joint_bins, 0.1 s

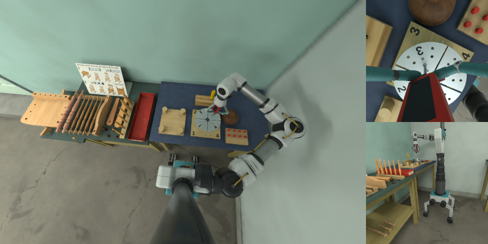R joints 104 51 -94 102 -84 96 56, 487 -198 1023, -1 -5 -100, -100 8 1, 25, tips 0 -16 165, 13 6 166, -23 12 166. Torso joints 353. Base. Camera 63 -1 1852, 36 4 -93, 11 -99 0

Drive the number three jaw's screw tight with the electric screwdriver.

128 128 128 128 128 128 128 15 128 128 128 128 128 128 128 128 128 128 128 128 128
